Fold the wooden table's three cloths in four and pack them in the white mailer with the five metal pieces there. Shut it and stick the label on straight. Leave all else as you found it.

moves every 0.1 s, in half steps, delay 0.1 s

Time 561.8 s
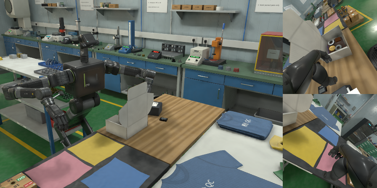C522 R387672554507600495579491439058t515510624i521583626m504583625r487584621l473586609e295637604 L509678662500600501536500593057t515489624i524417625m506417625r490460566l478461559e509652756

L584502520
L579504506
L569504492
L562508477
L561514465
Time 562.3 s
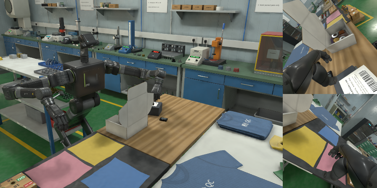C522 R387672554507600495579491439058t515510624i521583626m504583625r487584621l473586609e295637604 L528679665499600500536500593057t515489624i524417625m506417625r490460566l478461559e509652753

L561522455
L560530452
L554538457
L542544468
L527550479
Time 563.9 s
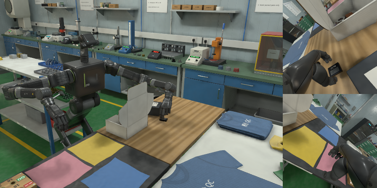C522 R387673553507600495579491439058t515510624i521583626m504583625r487584621l473586609e295637604 L546702651500600501536499593057t515489624i524417625m506417625r490460566l478461559e508658731

L497510500497502500500
L497510500
L497510500
L498512503500502500500
L499512502
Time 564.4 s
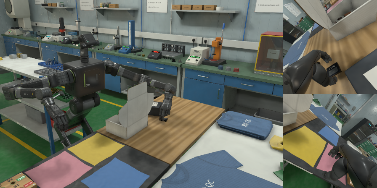C522 R387673553507600495579491439058t515510624i521583626m504583625r487584621l473586609e295637604 L545705651500600499536501593057t515489624i524417625m506417625r490460566l478461559e508658731

L499512502
L499512502
L500512503
L500510503
L500506500
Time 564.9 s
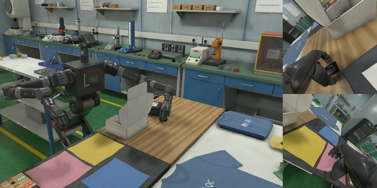C522 R387673553507600495579491439058t515510624i521583626m504583625r487584621l473586609e295637604 L545708651500600500537500593057t515489624i524417625m506417625r490460566l478461559e508659731

L499498502
hold
hold
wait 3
Lt500497500i500503500m500503500
Lt500491500i500509500m500509500
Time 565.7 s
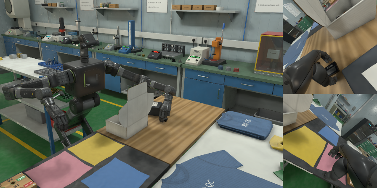C522 R387673553507600495579491439058t515510624i521583626m504583625r487584621l473586609e295637604 L545708651500600500537500593056t515489624i524418625m506417625r490460566l478461559e508660731

Lt500488500i500512500m500512500
Lt500489500i500512500m500512500
Lt500490500i500511500m500511500
Lt500503500i500502500m500504500
Lt500496499i500502499m500501499
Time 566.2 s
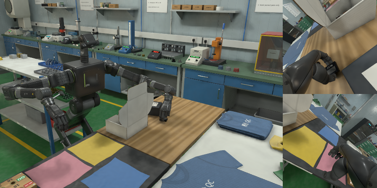C522 R387673553507600495579491439058t515510624i521583626m504583625r487584621l473586609e295637604 L545708651500600500537500593034t515480625i524430626m506430626r490460566l478461559e508659731

L502502501t501487497i499505498m500503498r500500498l501499498
Lt502478495i499508498m500506498r500500497
Lm500507498l501499497
Lt501479495i499510498m500509497r500500497
Li499511497r500500497l500500498
L499502502l500500498
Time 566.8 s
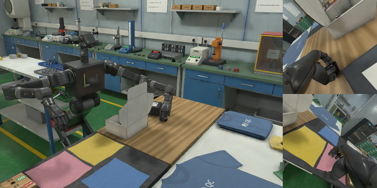C522 R387672554507600495579491439058t515510624i521583626m504583625r487584621l473586609e295637604 L545708651500600500537500593033t516478624i524431625m507430625r490460563l479460556e508659730

Lr500500497l500500498
hold
Li498510498r500499497l500499498
hold
hold
L502500501t502479495r500499498l500499498
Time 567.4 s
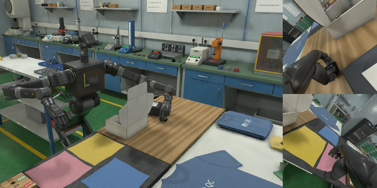C522 R387673553507600495579491439058t515510624i521583626m504583625r487584621l473586609e295637604 L545708651500600500537500593033t515479624i524431625m507431625r490459558l478459553e508659731

hold
L502502501
Lt503479495m499509497r499498499
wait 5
L499500502
hold
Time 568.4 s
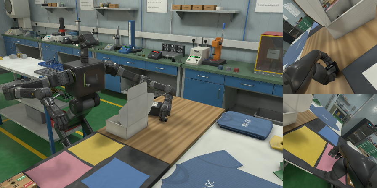C522 R387673553507600495579491439058t515510624i521583626m504583625r487584621l473586609e295637604 L545708651500600500537500593033t515479624i523431625m506431625r489457556l478458551e508659730

hold
L500498503
L500492503
L502484501
L502478501
L502474501
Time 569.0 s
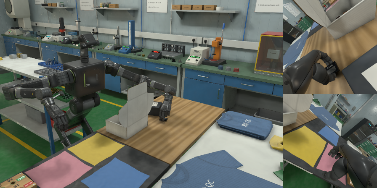C522 R387673553507600495579491439058t515510624i521583626m504583625r487584621l473586609e295637604 L545707651500600500537500593033t516479624i523431626m506431625r489457556l478458551e508659731

L500474503
L499474502
hold
hold
L500496503
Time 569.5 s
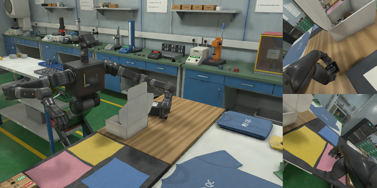C522 R387673553507600495579491439058t515510624i521583626m504583625r487584621l473586609e295637604 L545702651500600500537500593033t516479624i523431626m506431625r489457556l478458551e509658731

Lt501479495
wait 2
L500478503
L499456504
L498434506498500499500
L493430510
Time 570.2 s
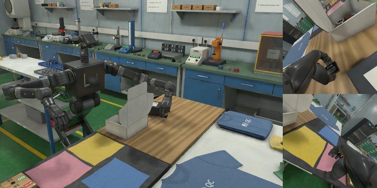C522 R387673553507600495579491439058t515510624i521583626m504583625r487584621l473586609e295637604 L545699651500600500537500593033t516478624i523431626m506431625r489457556l478458551e509656732

L485434514
L478442521
L461450531
L449454542e500492566
L441466546e497494571
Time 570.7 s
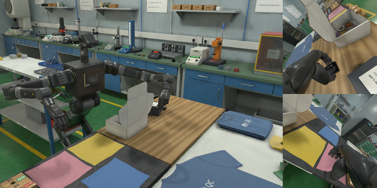C522 R387673553507600495579491439058t515510624i521583626m504583625r487584621l473586609e295637604 L541685655500600499537501593033t515478624i523431626m506431625r489457556l478458551e510652738

L440474544
L437484534499502502500
L434490522
L425494509502504501500
L419494497502504501500
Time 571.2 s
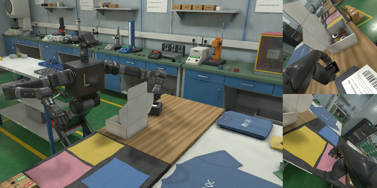C522 R387672554507600495579491439058t515510624i521583626m504583625r487584621l473586609e295637604 L526679664501600499538501593033t515478624i523431626m506431625r489457556l478458551e509652753

L417494486
L418496477500504500500
L425496467
L434496461500504500500t500480495i500511497
L443496456499506502500
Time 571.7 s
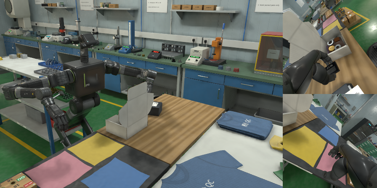C522 R387672554507600495579491439058t515510624i521583626m504583625r487584621l473586609e295637604 L507679660501600499540500591033t515478624i523431626m506431625r489457556l478458551e509654754

L448498452499508502500e507504451
L451500448499508502500e506502446
L450500446500510500500
L448498445500510500500
L447500443500510500500
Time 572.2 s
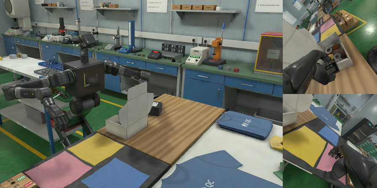C522 R387673553507600495579491439058t515510624i521583626m504583625r487584621l473586609e295637604 L494679649500600499546500589032t514479624i525431625m506430625r489457556l478458551e510655742

L450500443500508500500t503480495i498510498
L450502443500510500500
L454504444500510500500
L454510444498510499500
L457522443497510500500
